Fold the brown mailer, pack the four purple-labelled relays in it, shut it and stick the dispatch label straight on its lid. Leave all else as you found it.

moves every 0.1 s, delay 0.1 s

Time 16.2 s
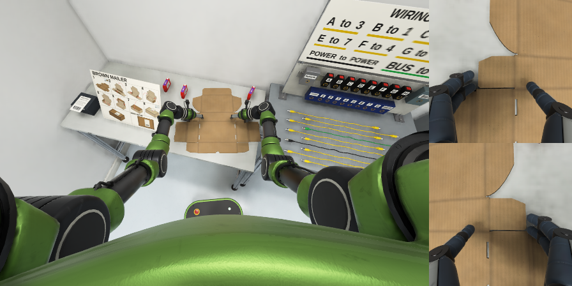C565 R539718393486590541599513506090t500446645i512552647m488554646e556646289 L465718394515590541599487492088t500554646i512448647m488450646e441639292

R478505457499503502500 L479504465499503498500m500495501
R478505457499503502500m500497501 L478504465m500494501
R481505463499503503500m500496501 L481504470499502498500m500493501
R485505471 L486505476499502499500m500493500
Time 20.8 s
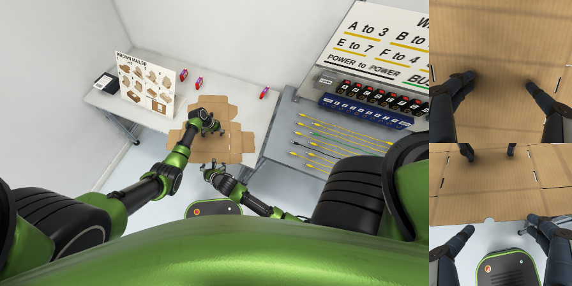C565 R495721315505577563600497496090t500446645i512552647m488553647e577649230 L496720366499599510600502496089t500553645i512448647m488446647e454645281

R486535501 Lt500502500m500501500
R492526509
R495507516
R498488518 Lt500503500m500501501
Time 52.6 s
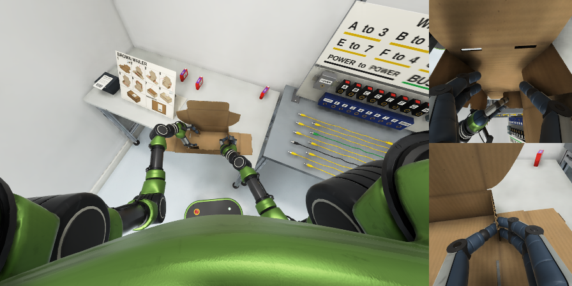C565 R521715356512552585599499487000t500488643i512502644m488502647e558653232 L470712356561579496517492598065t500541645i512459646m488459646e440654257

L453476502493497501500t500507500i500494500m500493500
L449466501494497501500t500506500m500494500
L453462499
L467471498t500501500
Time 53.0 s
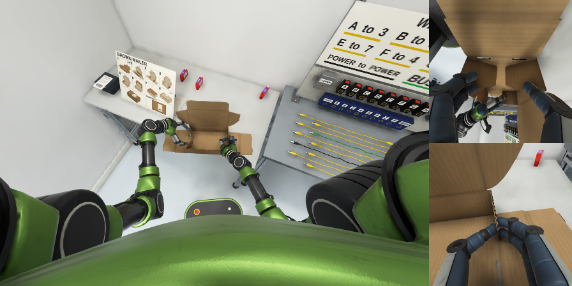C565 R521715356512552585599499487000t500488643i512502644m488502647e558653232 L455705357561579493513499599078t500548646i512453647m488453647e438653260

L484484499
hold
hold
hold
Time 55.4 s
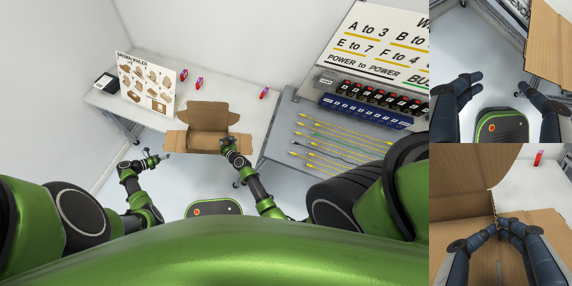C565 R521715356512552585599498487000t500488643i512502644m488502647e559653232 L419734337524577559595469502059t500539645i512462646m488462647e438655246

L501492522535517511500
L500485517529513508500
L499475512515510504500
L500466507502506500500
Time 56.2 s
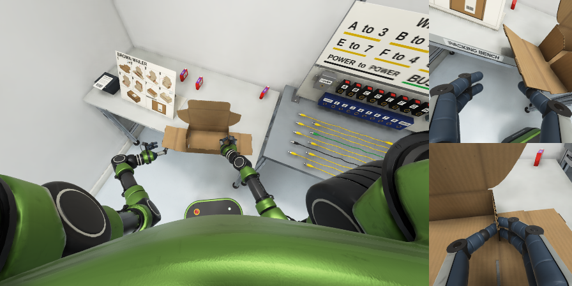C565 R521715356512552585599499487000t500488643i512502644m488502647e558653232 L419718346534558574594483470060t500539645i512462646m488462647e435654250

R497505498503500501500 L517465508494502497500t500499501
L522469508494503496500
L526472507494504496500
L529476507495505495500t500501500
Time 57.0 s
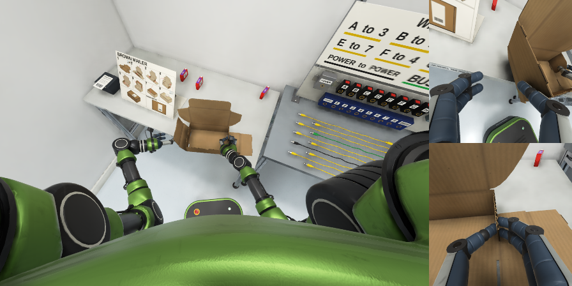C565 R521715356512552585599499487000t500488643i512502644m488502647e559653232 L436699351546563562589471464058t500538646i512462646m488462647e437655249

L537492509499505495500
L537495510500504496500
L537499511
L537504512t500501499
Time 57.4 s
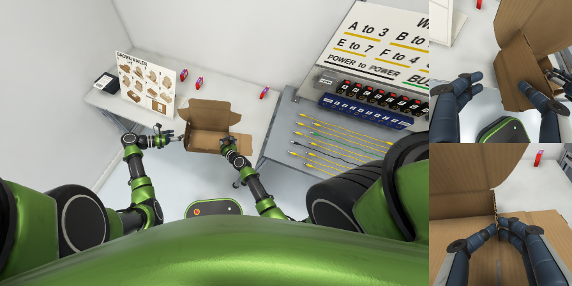C565 R521715356512551585599499487000t500488643i512502644m488502647e558653232 L449696354553562558585466460059t500538646i512462646m488462647e438654251

L535509513501499501500
L532516515502497503500t500503500
L526522517503494505500
L519528518504491508500t500504501
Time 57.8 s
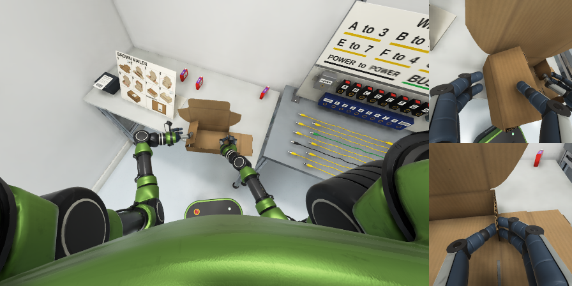C565 R521715356512551585599499487000t500488643i512502644m488502647e559653232 L460700359551562560586467460058t500537645i512462646m488462647e439654251

L512531519506488511500t500503500
L506527515505488511500t500502500
L502517509504492507500
Lt500499500
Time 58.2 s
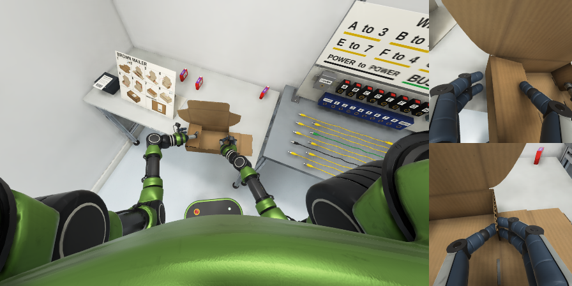C565 R520715356511552584599501487000t500488643i512502644m488502647e558653232 L463709365536563569593479470062t500542645i512462646m488462647e440655250

Lt500498501
hold
Lt500497501
L500501501500499502500t500496500i500504500m500504500
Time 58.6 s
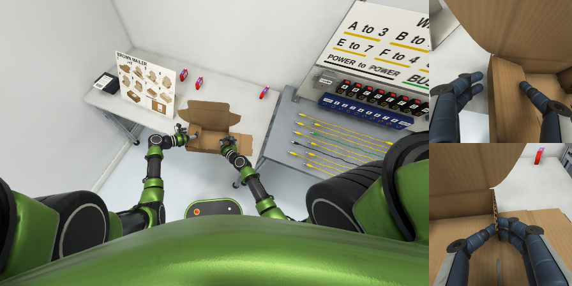C565 R520715356511552585599500487000t500488643i512502644m488502647e558653232 L463710365534563570594481471062t500541646i512462646m488462647e440655249

L501504502499497507500t500495500i500505500m500505500
L502507504499495513500t500500499m500505500
L503509505498494517500i500505500m500505500
L503510506498494519500i500505500m500505500
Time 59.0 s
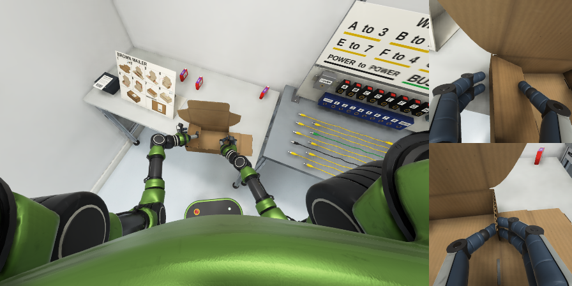C565 R520715356511552585599500487000t500488643i512502644m488502647e558653232 L463711366526566571596489475056t500540646i512466646m488467647e441655249

L503509506498493519500i500505500m500505500
L502509506498493519500i500505500m500505500
L502509506499493519500i500505500m500505500
L502510506499493519500i500505500m500505500
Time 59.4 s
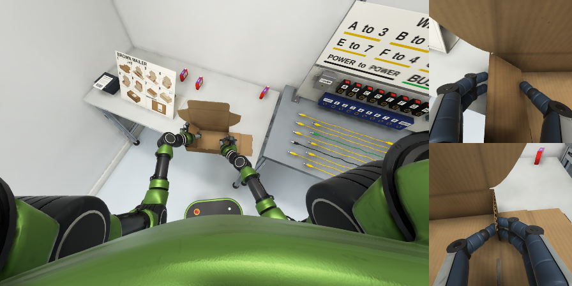C565 R520715356511552585599501487000t500488643i512502644m488502647e558653232 L464714368506571570598510482052t500542645i512472647m488472647e441655248

L502508505499494517500i500505500m500505500
L502506504499496513500i500505500m500505500
L501503502499498508500i500499500m500505500
R497503499 Li500499500m500505500
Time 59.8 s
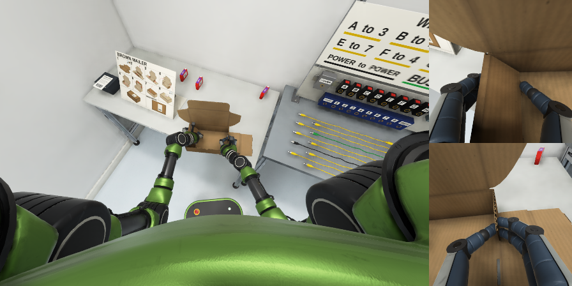C565 R520715356511552585599501487000t500488643i512502644m488502647e558653231 L464717369488571569595528488048t500542645i512475647m488478647e442655249

L500501501m500505500
Li500502500m500501500
L499500501500500497500t500487499i500510498m500508497
L497500500500500494500t500476495i500518494m500516493
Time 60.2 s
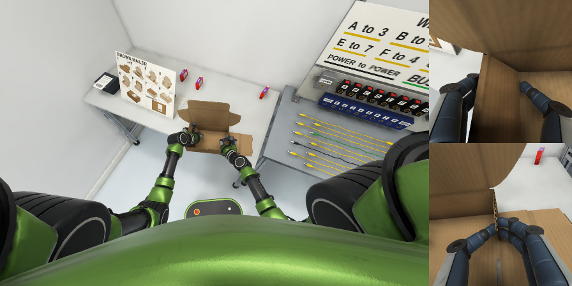C565 R520715356511552585599501487000t500488643i512502644m488502647e558653232 L464717369486571569595529488047t500541645i512475647m488480647e443655250

L496500500500500492500t500469492i500523492m500522490
L497499500500500491500t500478494i500521492m500521491
L498499499500500491500t500484495i500525491m500526490
L499499499500500491500
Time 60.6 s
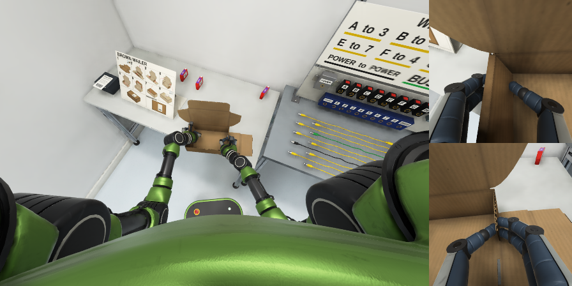C565 R520715356510552585599501487000t500488643i512502644m488502647e558653231 L463717370494572569597519489019t500522642i512484645m488487645e442655250

Lt500484495m500525490
L501500498
Li500518492
L503500497t500488496
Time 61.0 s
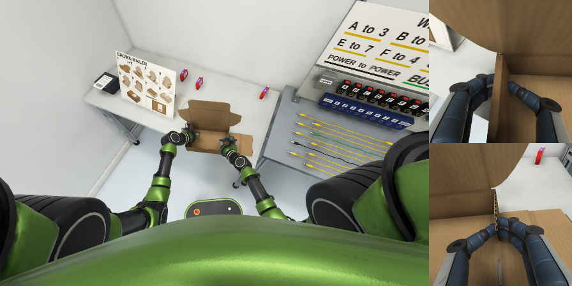C565 R520715356510552585599501488000t500488643i512502644m488502647e558653231 L462717370497572569598515489010t500518641i512490644m488492645e442655250

hold
Lt500487495i500520492m500523489
hold
Lm500523489
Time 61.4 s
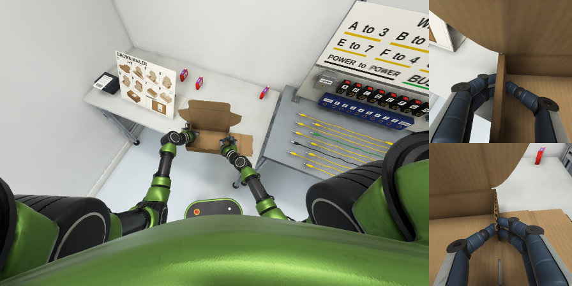C565 R520715356510552585599501488000t500488643i512502644m488502647e558653231 L462717370497572569598515489004t500514641i512492644m488494645e442655250

Lt500489496i500518491m500523488
L504502497501501498500t500494499i500513494m500515493
L504503497502501497500t500499500i500510495m500512494
L504505497504501495500t500501501i500507496m500510495
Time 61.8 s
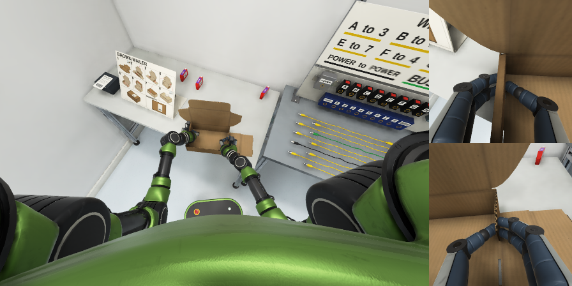C565 R521715356510552585599501488000t500488643i512502644m488502647e558653231 L462717371497572570598514489004t500515642i512493645m488495645e442655250

L503506497505501494500t500503501i500506497m500509496
L503507497506501494500t500504502m500508497
L502508498506501494500i500505498m500508497
L502508498505501494500t500501500i500503499m500506498
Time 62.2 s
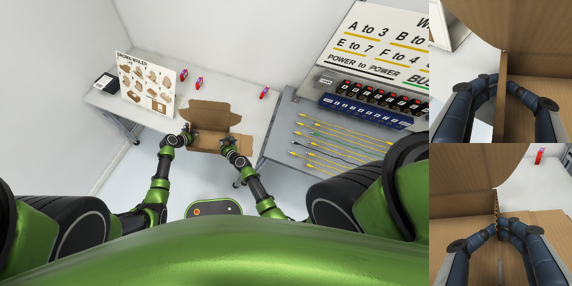C565 R520715356510552585599501488000t500488643i512502644m488502647e558653231 L462717371502567574599509489008t500518643i512492645m488494646e442655249

L502508498505501494500
L502509498506501494500m500506498
L501510498506501495500t500501500i500502499m500506498
R500499500500500500500 L500501501500500500500
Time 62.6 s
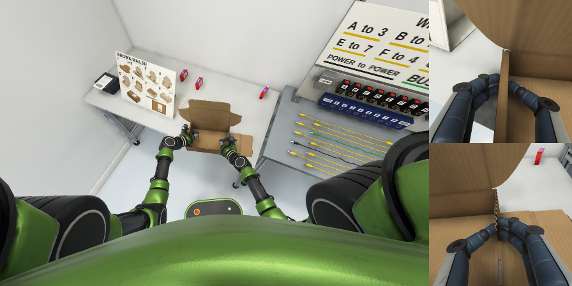C565 R520715356510552585599501487000t500488643i512502644m488502647e558653232 L461718371506564577599503489009t500519643i512492645m488493646e441655249

R500500501
Lt500499500i500504499m500508498
hold
L501500498t500498500m500507498
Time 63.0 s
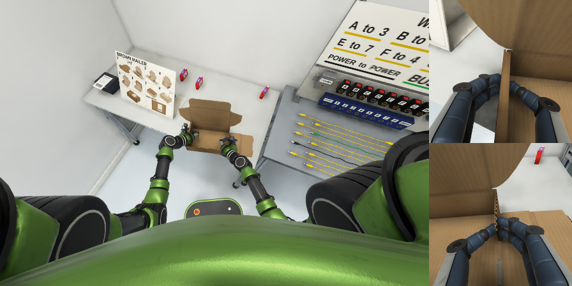C565 R521715355510553584599501487000t500488643i512502644m488502647e558653230 L461718371505565576599504490008t500519643i512493645m488495646e442655248

Li500504499
R498502499 Lt500498500m500507497
R497504499501500499500 Li500504499m500508497
R497505499
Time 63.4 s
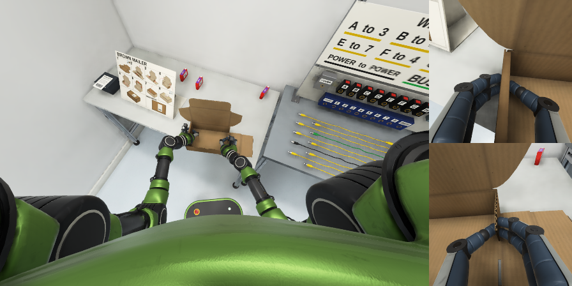C565 R520715355510552585599501487000t500488643i512502644m488502647e558653231 L461718371505565576599504490007t500519644i512494645m488495647e441655248

R498505499501500499500
R499505499501500499500
hold
hold
hold
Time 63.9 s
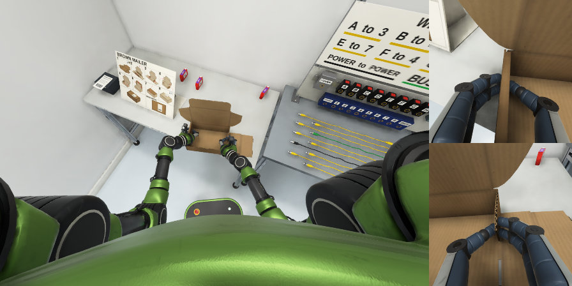C565 R520715356510552585599501488000t500488643i512502644m488502647e558653231 L461718371505565576599504490007t500519644i512494645m488495647e441655248

L502506496504501497500m500507497
L502511494507502495500
L502511493507501495500
hold
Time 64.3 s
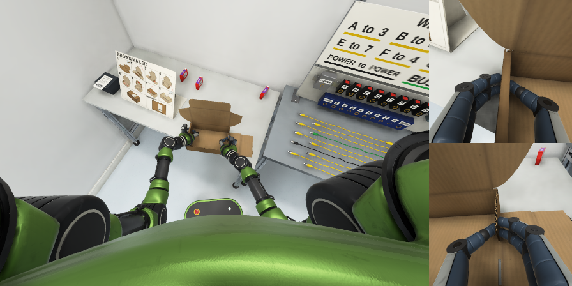C565 R520715356510552585599501488000t500488643i512502644m488502647e558653231 L461718371507563578599502489007t500518644i512494646m488494647e441655249

L502509495
L502505495
L502501495
L502498495
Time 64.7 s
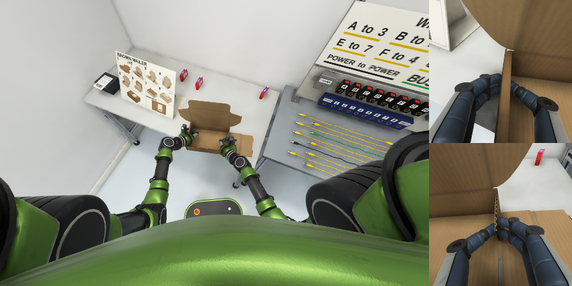C565 R520715356510552585599501488000t500488643i512502644m488502647e558653231 L461718371507563578600501490007t500518644i512494646m488494647e441655248

L502498495
hold
hold
hold
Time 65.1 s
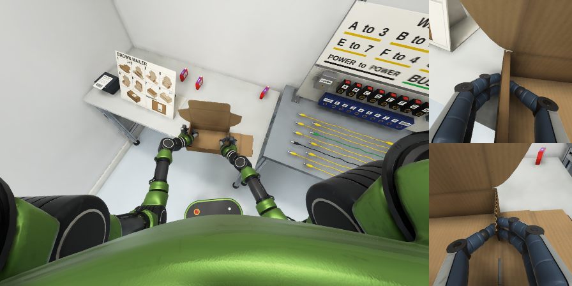C565 R520715355510552585599501488000t500488643i512502644m488502647e558653231 L461717370508561579599501490008t500518643i512493646m488493648e442655247

hold
R498505500t500511495i500493496m500488494 L502500498t500493497i500509496m500514494
Rt500499500i500499500m500499500 Lt500484493i500516492m500521489
Rt500499500i500501500m500501500 Lt500480490i500520489m500525486
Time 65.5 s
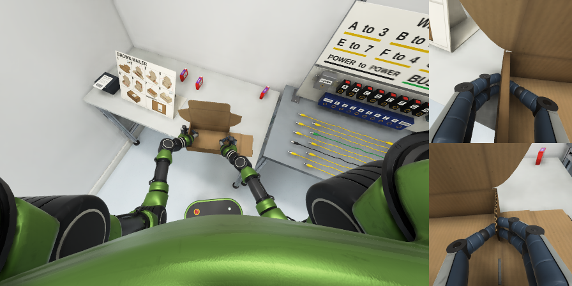C565 R520715356510552585599501488000t500487643i512502644m488502647e558653231 L461717370508561579599500490006t500516643i512493646m488493648e441655246

R499505500t500498500i500503500m500503500 Lt500481491i500521489m500526486
Rt500497500i500504500m500504500 Li500521489m500526486
Rt500491501i500513501m500512500
Rt500481502i500523502m500525499
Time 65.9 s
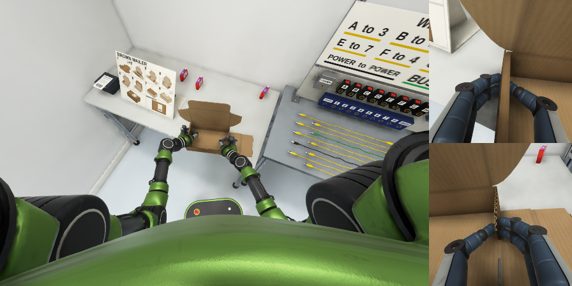C565 R520716355509553584599501489005t500484643i512506644m488505647e558653231 L461716370508560580599501490003t500515642i512494646m488494647e441655246

Rt500474502i500528502m500534498
Rt500471501i500530501m500537497
Rt500471500i500530500m500531499
Rt500472500i500530500m500527500
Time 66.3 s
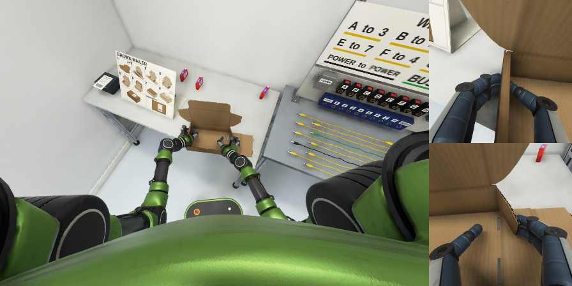C565 R520716355509554584599501488067t500455646i512536646m488541646e558653231 L461716370508560580599501490003t500515642i512495646m488494647e442655246

Rt500476500i500525500m500525501
Ri500523500m500517501
Rt500491500i500515500m500511501
Rt500496500m500506500
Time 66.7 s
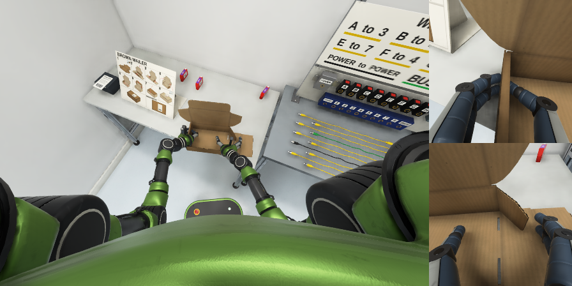C565 R520716355510554584599501488125t500428646i512569647m488570647e558653231 L461716370508560580599501490003t500515642i512495646m488495647e442655246

Rm500503500
R498497497
R499488490
R503474483502503501500
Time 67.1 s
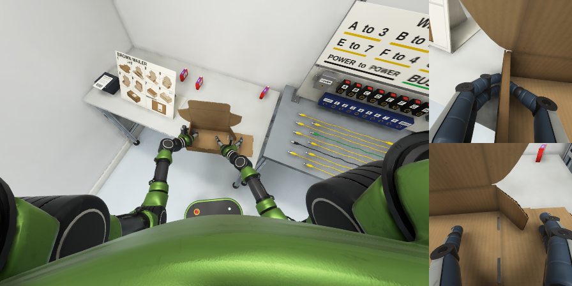C565 R520716355510554584599500488126t500425646i512574647m488574647e558653231 L461716370508560580599500489003t500515642i512495645m488495647e442655246

R510460479497507506500
R516462481490513513500
R518476489482519520500
R518492498477524525500
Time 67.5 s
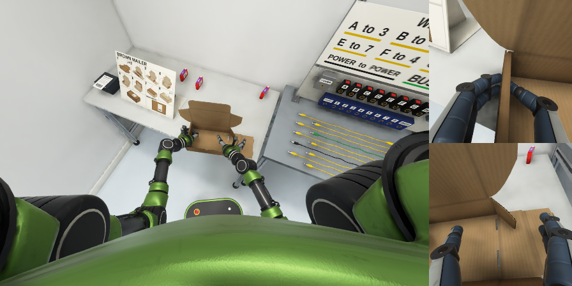C565 R523704348512560579597508479126t500425646i512574647m488574647e561650223 L462716370509560580599500489003t500516642i512495645m488495647e441655246

R517501504474526528500
R518504505473527529500
R518505504473527529500
R518505503473527529500
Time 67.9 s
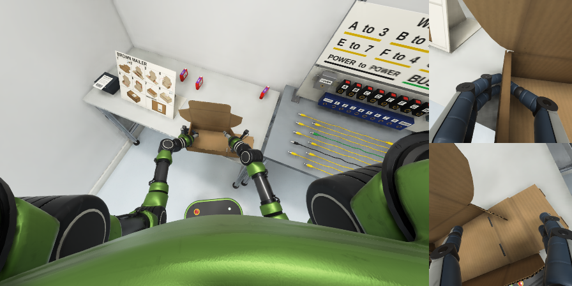C565 R529705349508584554580527447126t500425646i512574647m488574647e558651224 L462717370509560580599500489003t500516642i512496645m488495647e441655246

R518505503473527529500
R518505503472527529500
R519505504472526528500
R518506504473526528500
